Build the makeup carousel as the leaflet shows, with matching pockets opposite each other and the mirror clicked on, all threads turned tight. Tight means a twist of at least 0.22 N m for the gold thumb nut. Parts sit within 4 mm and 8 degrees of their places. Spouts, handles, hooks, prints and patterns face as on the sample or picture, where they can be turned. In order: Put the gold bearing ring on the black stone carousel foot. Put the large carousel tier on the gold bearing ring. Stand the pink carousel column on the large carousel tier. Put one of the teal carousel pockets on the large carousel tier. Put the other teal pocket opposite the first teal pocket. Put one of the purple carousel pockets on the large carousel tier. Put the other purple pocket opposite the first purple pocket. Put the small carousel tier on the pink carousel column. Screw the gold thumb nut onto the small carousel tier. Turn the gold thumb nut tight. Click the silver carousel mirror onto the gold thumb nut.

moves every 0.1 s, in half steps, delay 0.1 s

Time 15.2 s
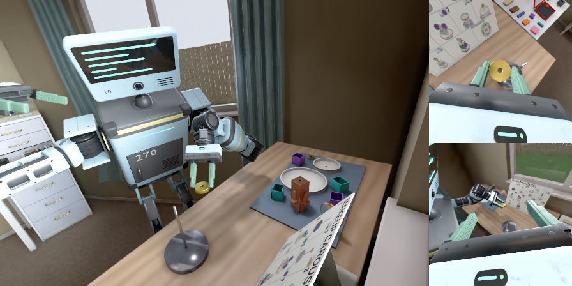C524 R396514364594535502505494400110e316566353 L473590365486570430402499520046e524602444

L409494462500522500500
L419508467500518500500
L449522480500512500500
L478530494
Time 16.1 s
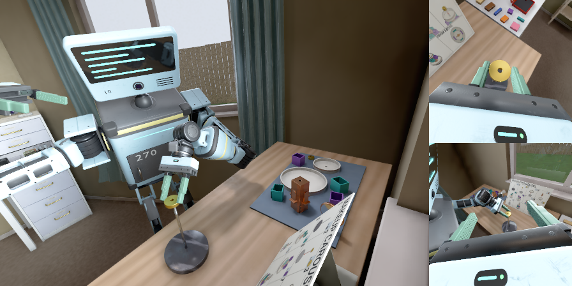C524 R396514364594535502505494400110e316566353 L456594358477570433405500533046e515602435

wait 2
L502508503498500501500
L503516505497498500500
L503520505
L501516502
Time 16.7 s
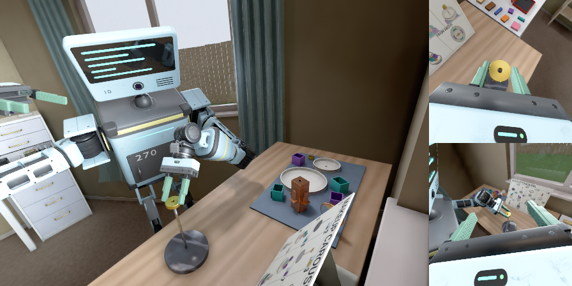C524 R396514364594535502505494400110e316566353 L457596359477570432405500532046e516605437

L502514499
L502514499
hold
hold
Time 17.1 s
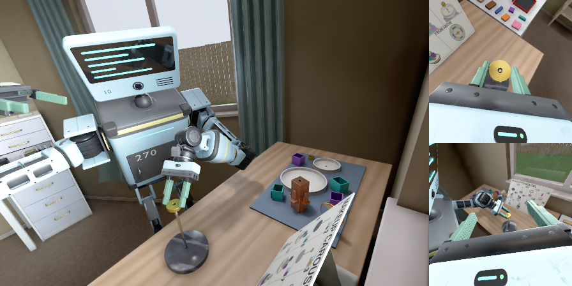C524 R396514364594535502505494400110e316566353 L457599359477570432405500532046e516606439

L501500502
hold
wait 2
L498516501501500502500
L498530501500500503500
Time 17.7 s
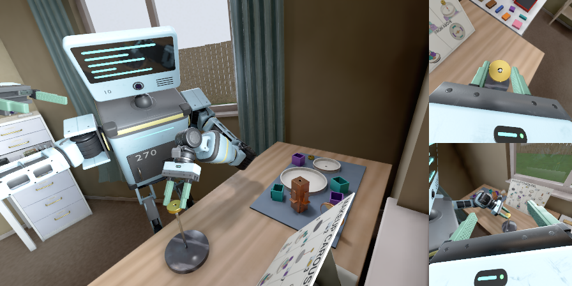C524 R396514364594535502505494400110e316566353 L457600359477570432405500532046e516607439

L498532501
L500522500
R498500501 L500512500
L500506500
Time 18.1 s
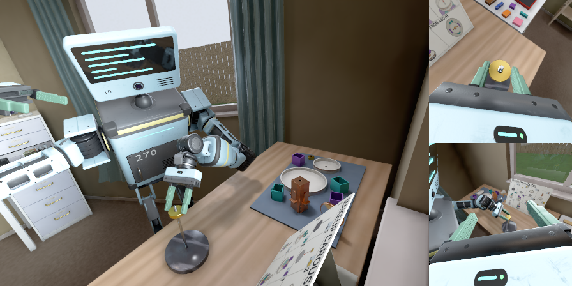C524 R396514364594535502505494400110e316566353 L457606359476569432405499532046e516610442

hold
hold
L500520500
L500544500
